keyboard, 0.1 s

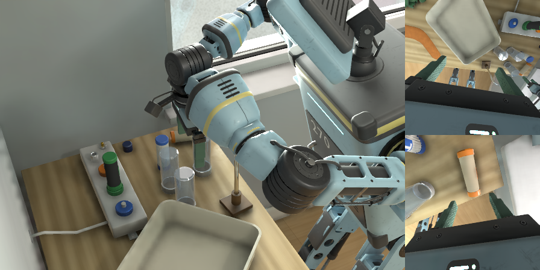R -26 1087 1446, 0 100 1, -21 -1 98, 71. L -37 775 912, 0 100 0, -33 0 95, 110. Base. Camera 1201, -1 63 77, 100 1 0

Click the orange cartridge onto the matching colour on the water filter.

R> a8 f3 s2 l2
